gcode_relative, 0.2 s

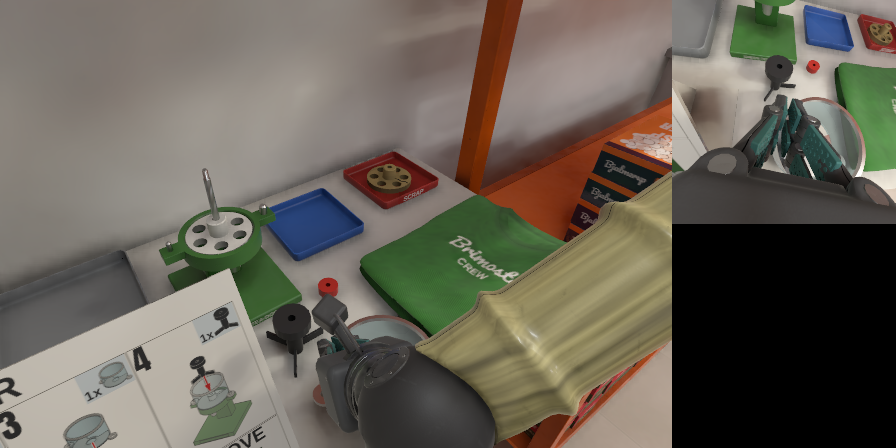R 581 -9 120, 70 -5 -71, -7 -100 -1, 5. Base. Camera 314 109 558, 71 -32 -63, -43 -90 -2

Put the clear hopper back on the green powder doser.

G91 G1 X19.0 Y10.2 Z35.6 A-0.2 B0.0 C3.6 S0.0
